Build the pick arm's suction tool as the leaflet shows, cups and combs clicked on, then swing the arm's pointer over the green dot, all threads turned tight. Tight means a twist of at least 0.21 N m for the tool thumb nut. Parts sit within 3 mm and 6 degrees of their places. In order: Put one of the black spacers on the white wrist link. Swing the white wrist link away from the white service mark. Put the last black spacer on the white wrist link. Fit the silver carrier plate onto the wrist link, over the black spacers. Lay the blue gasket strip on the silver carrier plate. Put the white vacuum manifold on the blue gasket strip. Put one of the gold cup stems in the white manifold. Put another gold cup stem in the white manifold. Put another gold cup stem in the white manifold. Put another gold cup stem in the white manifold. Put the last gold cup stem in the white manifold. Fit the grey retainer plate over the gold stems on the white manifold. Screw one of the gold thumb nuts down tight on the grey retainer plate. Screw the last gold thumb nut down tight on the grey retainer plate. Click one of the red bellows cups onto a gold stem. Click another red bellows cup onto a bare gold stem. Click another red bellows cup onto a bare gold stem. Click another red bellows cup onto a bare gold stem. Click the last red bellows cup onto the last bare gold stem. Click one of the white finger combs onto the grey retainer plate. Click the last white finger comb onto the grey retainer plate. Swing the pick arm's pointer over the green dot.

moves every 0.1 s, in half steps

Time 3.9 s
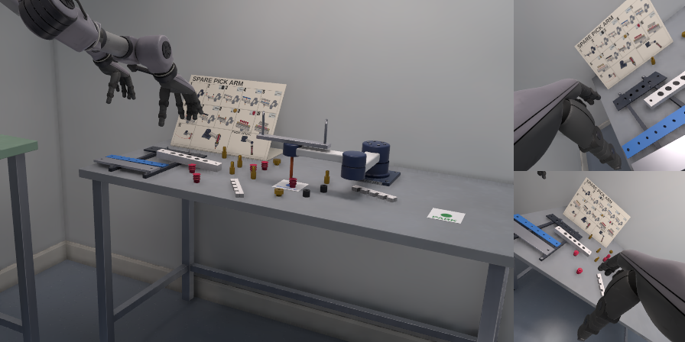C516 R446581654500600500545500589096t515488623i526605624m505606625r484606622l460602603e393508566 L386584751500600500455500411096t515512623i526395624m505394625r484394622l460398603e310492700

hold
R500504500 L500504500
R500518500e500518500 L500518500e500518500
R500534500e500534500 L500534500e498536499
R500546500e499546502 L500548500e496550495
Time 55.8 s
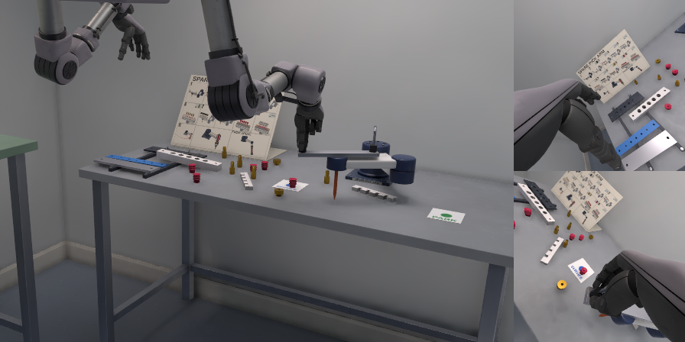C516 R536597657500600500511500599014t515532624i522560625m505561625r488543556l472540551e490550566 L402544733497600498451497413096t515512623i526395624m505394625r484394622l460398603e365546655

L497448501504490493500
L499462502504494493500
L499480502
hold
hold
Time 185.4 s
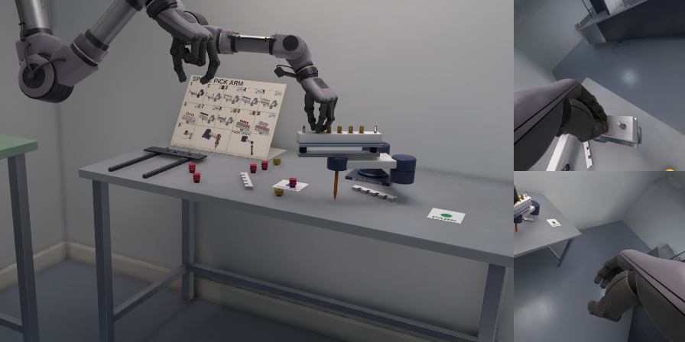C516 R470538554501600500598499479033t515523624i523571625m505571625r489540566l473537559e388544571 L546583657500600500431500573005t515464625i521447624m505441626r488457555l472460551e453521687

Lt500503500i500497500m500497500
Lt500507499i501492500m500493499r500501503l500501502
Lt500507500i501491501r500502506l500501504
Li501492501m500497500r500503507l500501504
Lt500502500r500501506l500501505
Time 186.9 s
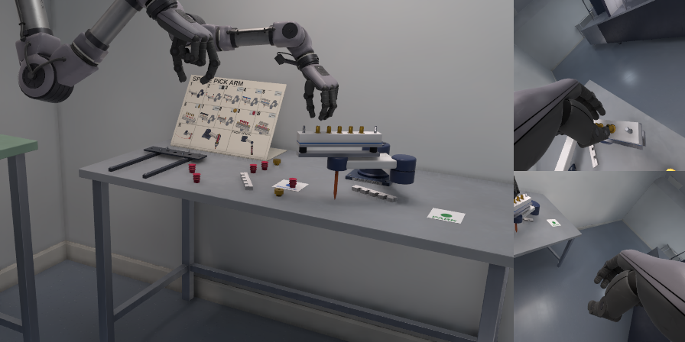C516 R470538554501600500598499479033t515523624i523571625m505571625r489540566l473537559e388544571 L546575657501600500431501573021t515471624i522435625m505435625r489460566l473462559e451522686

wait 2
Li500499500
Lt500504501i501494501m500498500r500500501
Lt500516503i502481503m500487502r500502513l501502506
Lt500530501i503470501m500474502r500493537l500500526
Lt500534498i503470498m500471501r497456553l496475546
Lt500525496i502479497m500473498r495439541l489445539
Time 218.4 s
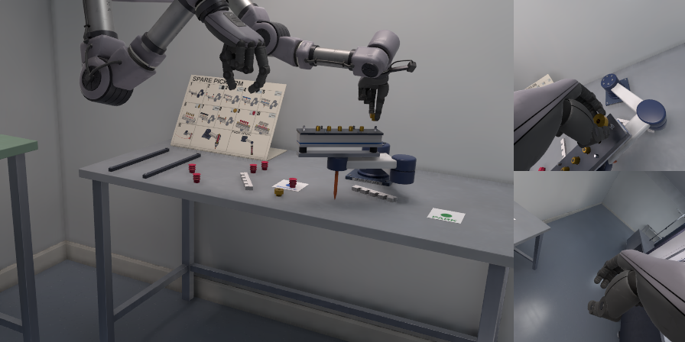C516 R496538532501600500589499455033t515523624i523571625m505571625r489540566l473537559e421544569 L588574663500600500495500400019t515471624i522437625m505435625r488457555l472460551e510525666

hold
hold
hold
L500500500500498500500
hold
hold
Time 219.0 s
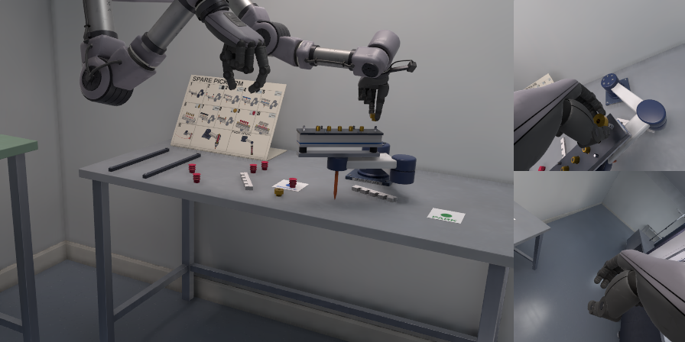C516 R496538532501600500589499455033t515523624i523571625m505571625r489540566l473537559e421544569 L588574663500600500496500400019t515471624i522437625m505435625r488457555l472460551e511525666

L504512500
L507522500
L507520500
L503514499
L501508498
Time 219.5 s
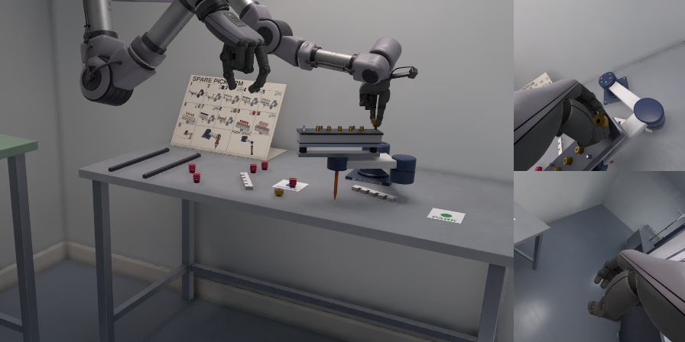C516 R496538532501600500589499455033t515523624i523571625m505571625r489540566l473537559e421544569 L590579663500600500496500400019t515471624i522437625m505435625r488457555l472460551e512523666

L500508500
L500508500
L500508500
L500506500
L500504500
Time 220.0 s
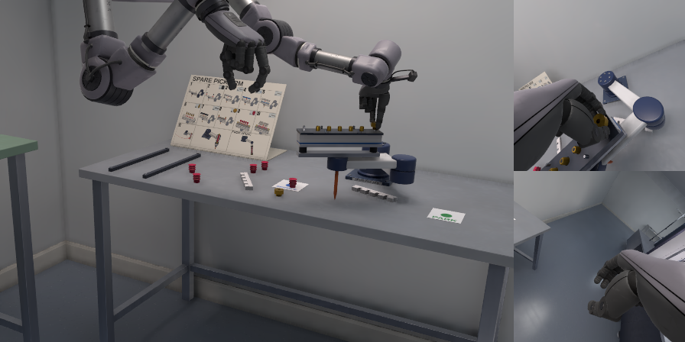C516 R496538532501600500589499455033t515523624i523571625m505571625r489540566l473537559e421544569 L590581664501600500496500400019t515470624i522437625m505435625r488457555l472460551e512523666

hold
hold
L499504497499544502500
L499504497499586502500
L497504498500602500500t503482494i499509497
L497504498501602498500
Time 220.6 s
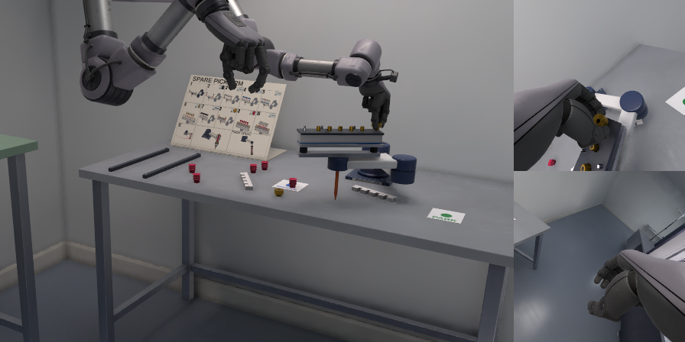C516 R496538532501600500589500455033t515523624i523571625m505571625r489540566l473537559e421544569 L590581663499600500440500420019t516470624i522437625m505435625r488457555l472460551e500535671

L496504500499602497500
L496504500498602499500
L496504500500604500500
L497504501500606500500
L497504501500604500500
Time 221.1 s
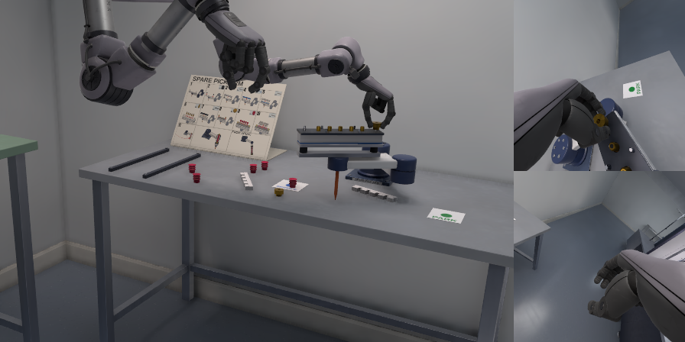C516 R496538532501600500589500455033t515523624i523571625m505571625r489540566l473537559e421544569 L589581663500600500400500503019t516471624i522437625m505436625r488457555l472460551e488545686

L496504502498604499500t500481494
L496504502498602499500
L498504503498604499500
L498502503499604502500
L501502503499602502500
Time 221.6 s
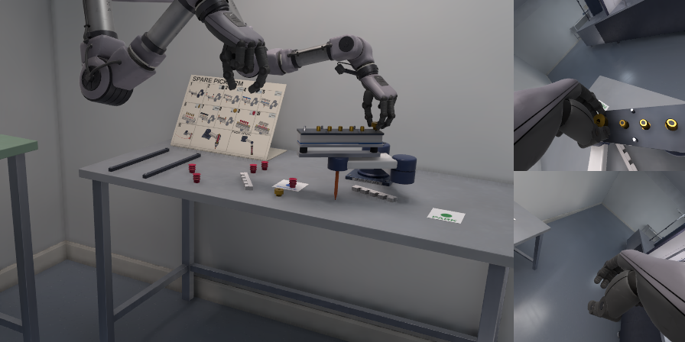C516 R496538532501600500589499455033t515523624i523571625m505571625r489540566l473537559e421544569 L588581663500600501445499583019t516471624i522438625m505436625r488457555l472460551e498543704

L501504503499604502500
L501502503497606501500
L502502504497604501500
L502502504500596500500
L502502501500560500500
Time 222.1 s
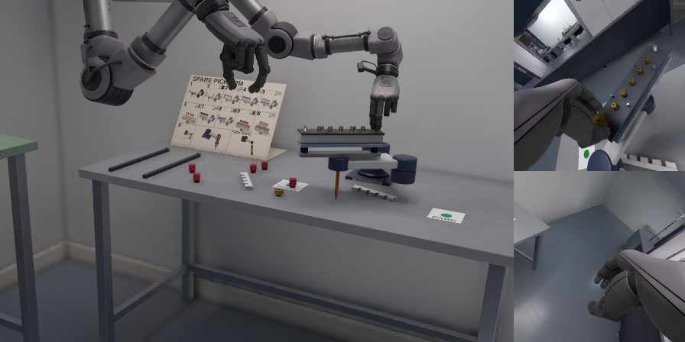C516 R496538532501600500589499455033t515523624i523571625m505571625r489540566l473537559e421545569 L589581664501600500526500597019t516471624i522437625m505436625r488457555l472460551e519527699

L500502500499522502500
hold
hold
L498502499500502500500t500485496i500506498m500507497
Lt500495499i500502499m500503499
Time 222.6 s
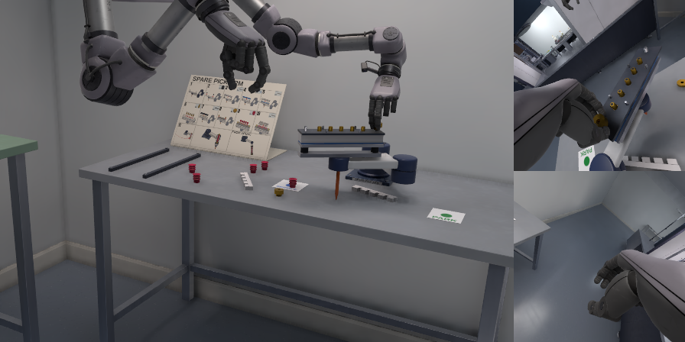C516 R496538532501600500589499455033t515523624i523571625m505571625r489540566l473537559e421544569 L589581664500600500536500593019t515471624i522437625m505436625r488457555l472460551e522524697

L498502499500494500500t500501500i500499500m500499500
L498504499500478500500
L498504499502446501500i500499500m500499500
L498502499500416500500t501500500i500499500m500499500
L498500499500404500500t500502500i500497500m500497500
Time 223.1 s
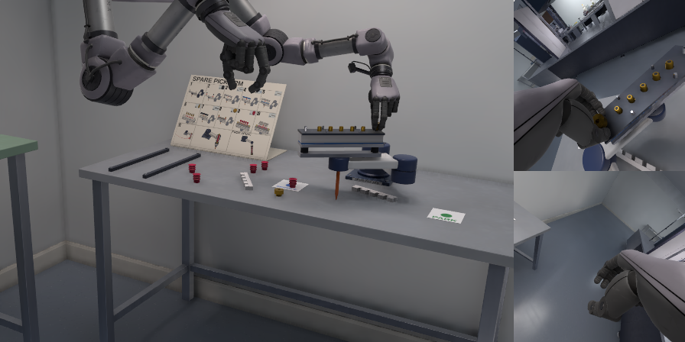C516 R496538532501600500589500455033t515523624i523571625m505571625r489540566l473537559e421544569 L588582664500600501490499600024t515473624i522436625m505433625r488457555l472460551e513533704

L500500500498402499500t500504500i500496500m500496500
L501500498498400499500t500503500
L499500497498400499500i500497500m500499500r500501502l500501502
L502498497501400498500r500501505l500501504
L502498497501400498500i500498500r500501505l500501504
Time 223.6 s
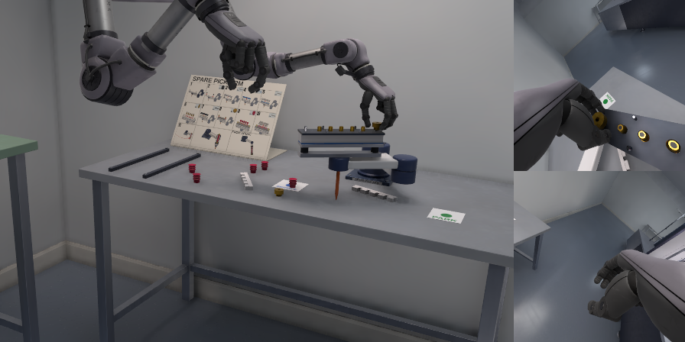C516 R496538532501600500589500455033t515523624i523571625m505571625r489540566l473537559e421544569 L589581663499600500414499551031t515476624i522431625m505430625r488458559l473461554e494545701

L502498497501402498500r500501505l500501504
L501500498501400498500r500501505l500501504
L503500499503400499500r500501504
L503500499503400499500r500501503
L504498498503400499500l500500501
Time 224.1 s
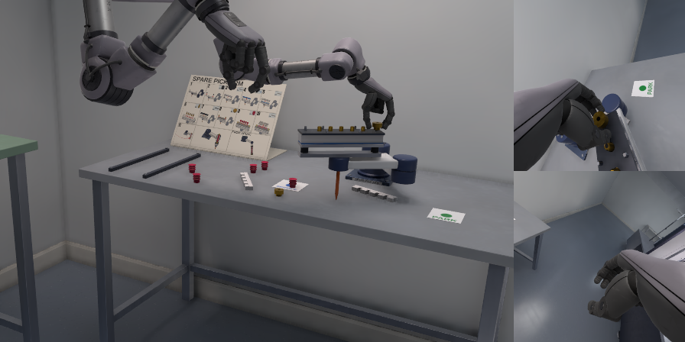C516 R496538532501600500589499455033t515523624i523571625m505571625r489540566l473537559e422545569 L589581663500600499408499461032t515477624i523430625m505430625r489460565l473462558e489544682

L503498499503402499500r500500501
L503498499502402501500
L503498499502400501500t500499500m500501500
L503498502502400501500t500496500i500503500m500505500
L501498503502408501500
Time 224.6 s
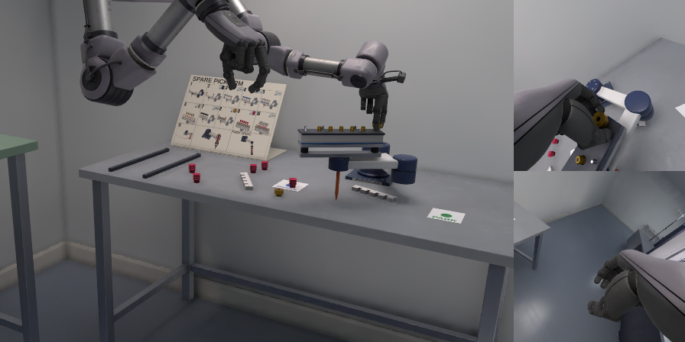C516 R496538532501600500589499455033t515523624i523571625m505571625r489540566l473537559e421545569 L590582663501600499474499403027t515474624i522431625m505433625r489460566l473462559e504531669

L501496503503436502500t500496500i500503500m500505500
L499496502502470501500t500497500i500503500m500499500
L498498499499496502500t500497500i500503500
L500500500501512503500t500501500i500499500m500501499
L501500498502548501500t500493498i500503499m500506498r500500499
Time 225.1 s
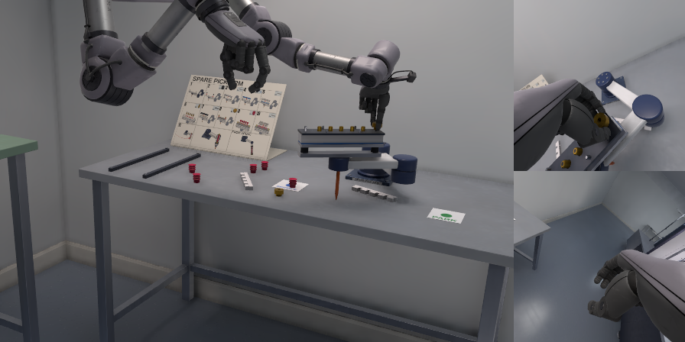C516 R496538532501600500589499455033t515523624i523571625m505571625r489540566l473537559e421544569 L590581663500600500491500400024t515472624i522433625m505433625r489460566l473462559e511524667

L499502497500582500500t501486496i500506498m500509497r500500497l500500497
L494504499500600500500t501482495i499508498m500510497
L496502500500600500500t501482494i499508498m500511496r500500497
L496502500498602499500t500483494r500500497l500500498
L497502501498604499500l500500498
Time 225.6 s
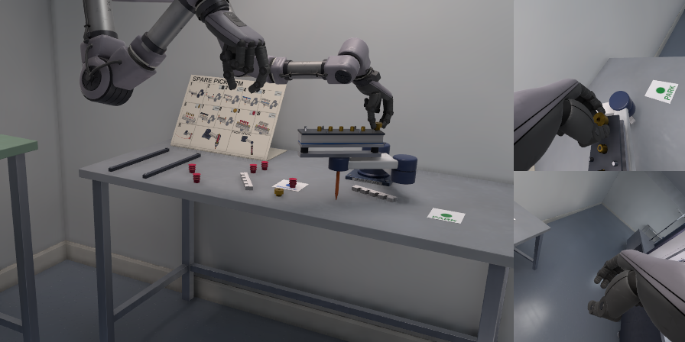C516 R496538532501600500589500455033t515523624i523571625m505571625r489540566l473537559e421544569 L589581663499600500418499442019t517469623i522435625m505434625r489460562l473462556e493541676

L497502501501602498500r500500497l500500498
L497502501501602498500l500499498
L496502502498602499500r500499497l500499498
L496502502497602501500
L497502501497604501500r500499498l500499498
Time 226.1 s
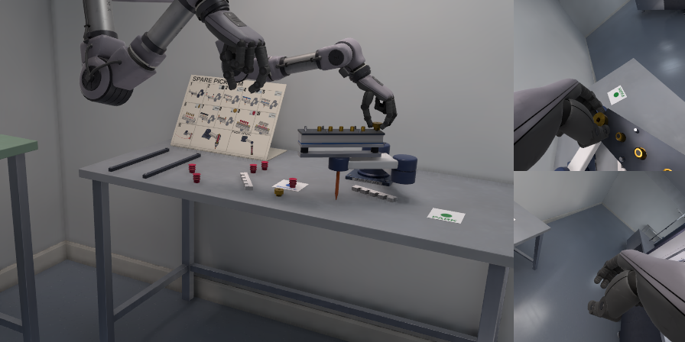C516 R496538532501600500589500455033t515523624i523571625m505571625r489540566l473537559e421544569 L589581663500600501405500532019t516469623i522435625m505434625r488459558l473461553e490546694

L497502501499604502500
L497502501499602502500
L497502501497602501500t500483495r500498499l500499499
L497502501497600501500
L499502502499604502500
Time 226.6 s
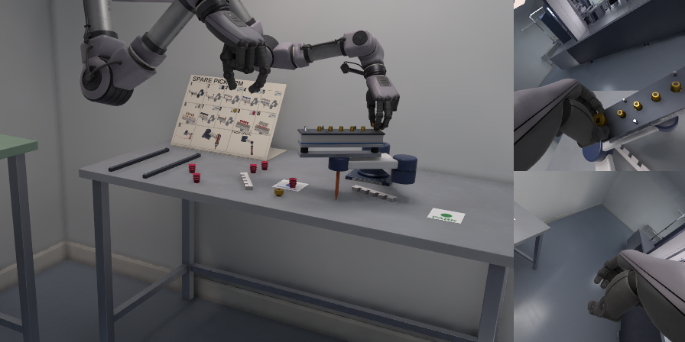C516 R496538532501600500589499455033t515523624i523571625m505571625r489540566l473537559e421544569 L589581664501600501481499598019t515470624i522436624m505435625r488457556l472460551e506538706

L499502502499602502500
L497502501499594502500
L498500499499558502500
L497500498499520502500
hold
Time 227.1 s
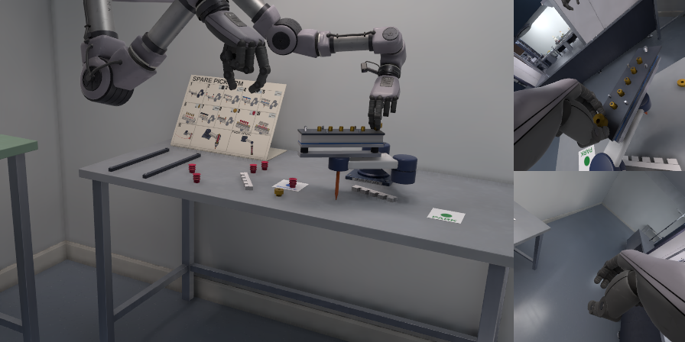C516 R496538532501600500589499455033t515523624i523571625m505571625r489540566l473537559e422545569 L589581664500600499536501593019t514470624i522437624m505435625r488457556l472460550e522524698

hold
L499502497502500501500t502484495i500504499m500509497
Lt501493499i500502500m500504499
L499502497500492500500t500501500i500499500m500499500
L497502498500478500500
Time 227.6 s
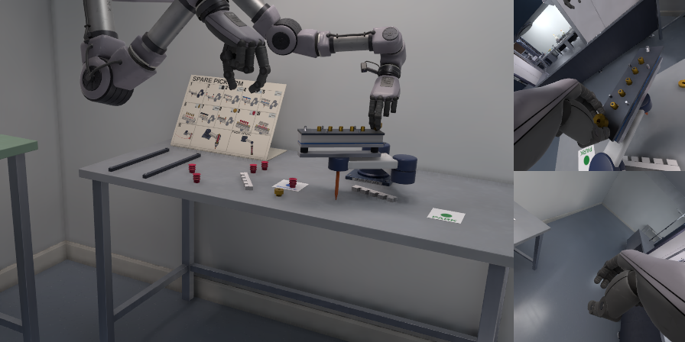C516 R496538532501600500589499455033t515523624i523571625m505571625r489540566l473537559e421544569 L589581664500600499534501594021t515472624i522436625m505435625r488457556l472460550e522525698

L498502499502446501500i500499500m500499500
L499502497500416500500t500500499i500499500m500499500
L498502499500402500500t500501500i500497500m500498500
L498500499500400500500t501502500i500496500m500497500
L502500497499400497500i500497500m500497499
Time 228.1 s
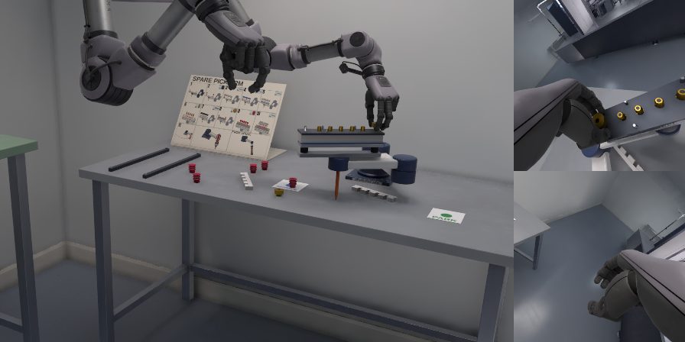C516 R496538532501600500589500455033t515523624i523571625m505571625r489540566l473537559e421544569 L588581663499600501463499593027t514474624i522433624m505431625r488457556l472460550e505539706

L502500497499402497500i500499500m500499500r500501502l500501501
L501500498501402498500t500501500i500499500r500501505l500501504
L503498499501400498500t500501500r500501505l500501505
L504498498501398498500r500501505l500501505
L503498499501398498500i500499501m500499500r500501505l500501504
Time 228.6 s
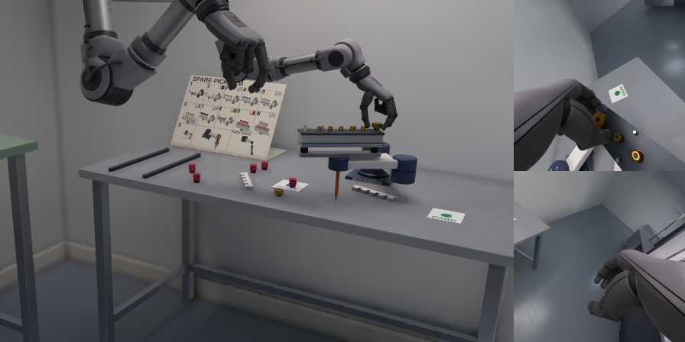C516 R496538532501600500589500455033t515523624i523571625m505571625r489540566l473537559e421544569 L589582663499600499403499526030t515476624i522431625m505430625r488458561l473461555e490546694

L504498498502400497500r500501504l500501504
L503500499504400498500r500501503
L503498499503400499500l500501501
L503498499503400499500
L504496500503400499500
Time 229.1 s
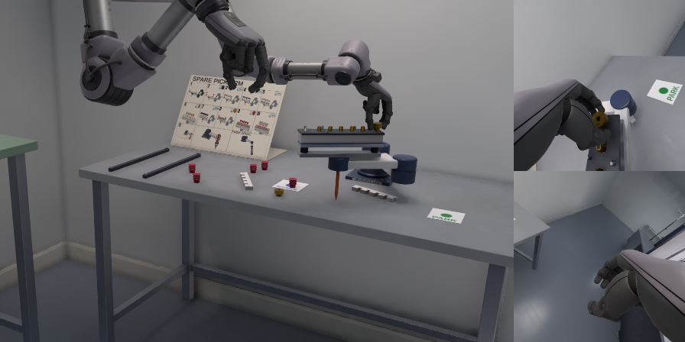C516 R496538532501600500589499455033t515523624i523571625m505571625r489540566l473537559e421545569 L589582663499600499428499431031t515476624i523430626m505429625r489460566l473463559e493541676

L504496500503400499500t500499500i500502500m500501500
L504496500503402499500t500496500i499506500m500505500
L502496501502404501500l500500501
L501496503502436501500t500497500i500503500m500505500
L499498502502472501500t500497501i500500499m500499500
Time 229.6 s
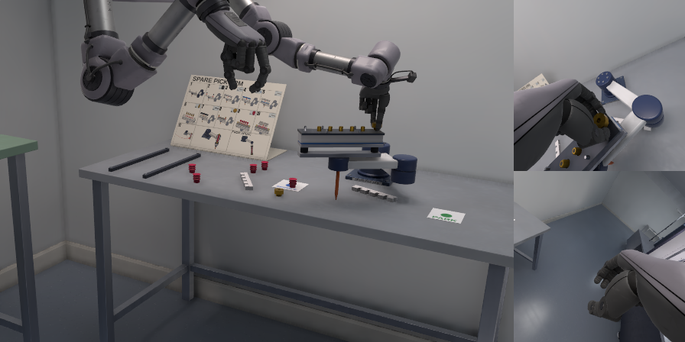C516 R496538532501600500589499455033t515523624i523571625m505571625r489540566l473537559e421545569 L590581663500600500494500400024t515473624i522434626m505433626r489460566l473463560e511524667

L497500501500496500500t501500500i500503499m500501499
L500500500500512500500t501493498i499507498m500504498r500500499l500500499
L501500498500548500500t501485495i499511497m500509497r500500497l500500497
L499500497500582500500t502480494i499512497m500510497
L497500498500598500500r500500497l500500497
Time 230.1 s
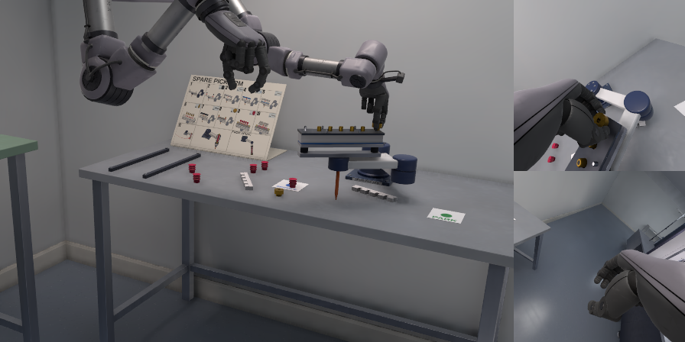C516 R496538532501600500589500455033t515523624i523571625m505571625r489540566l473537559e421544569 L590581663500600499454499411020t516470624i522436625m505435625r489460563l473463557e504532669

L497500498500600500500t501481494i499511497r500500497l500500498
L497500498501600498500t500482494m500510496l500500498
L497502498499600497500r500500497l500500498
L496500500498602499500l500500498
L496500500498600499500r500499497l500499498
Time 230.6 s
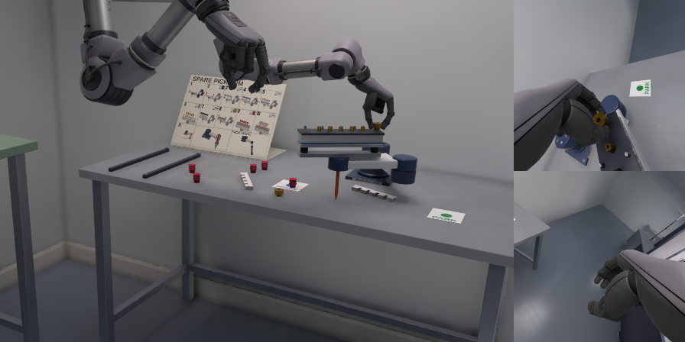C516 R496538532501600500589500455033t515523624i523571625m505571625r489540566l473537559e421544569 L589581663500600500401500486019t515470624i522436625m505435625r489460559l473463554e489544683

L497502501498602499500
L497500501500602500500
L497500501499602502500r500499499l500499498
L497502501499602502500
L497500501497604501500
